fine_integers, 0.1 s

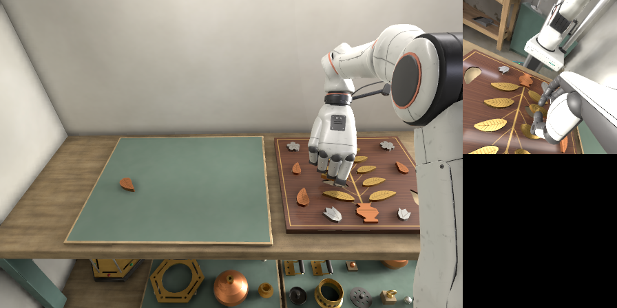R 563 82 44, 0 -6 -100, -100 5 -1, 7, tips 24 46 155, 25 84 158, 9 64 90, -14 61 80, -31 59 73. Base. Camera -35 213 605, 74 19 -65, 22 -97 -4
56311,8175,4386,21416,-22447,708,704,2401,4552,15539,2521,8373,15750,920,6399,8959,-1399,6080,8031,-3101,5935,7297,0,0,0

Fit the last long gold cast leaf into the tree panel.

56372,7664,3971,20594,-23316,771,0,2520,5845,14940,2724,7175,15130,920,6401,8949,-1412,6100,8032,-3014,5897,7355,-9,8,1
